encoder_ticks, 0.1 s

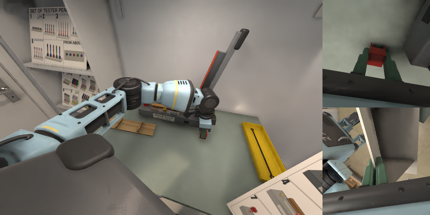R joints 154 65 -110 107 -40 107 -8, 353 -311 281, -41 28 -87, 72 -49 -50, 3. L joints 111 23 -94 78 90 -75 -15, 585 89 30, 5 -14 -99, 94 34 0, 30. Torso joints 424. Base. Head 37 39. Camera 174 51 484, 62 46 -63, 60 -80 0
3804,2791,793,3263,1593,3265,1957,3,3308,2305,973,2931,3072,1194,1878,30,424,0,0,2048,2466,2492

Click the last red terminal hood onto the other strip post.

3804,2790,793,3262,1597,3267,1958,0,3326,2339,983,2985,3078,1176,1898,0,424,0,0,2048,2465,2491
